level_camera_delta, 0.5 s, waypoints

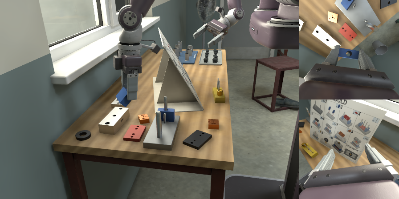R 247 271 1281, -81 44 -40, -55 -30 78, 94. L -82 307 742, -10 99 -3, 33 0 -94, 58. Base. Camera 471, -2 41 91, 100 6 0

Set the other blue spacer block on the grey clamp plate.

R500500500500500500500 L519491483500568488490 B500500500
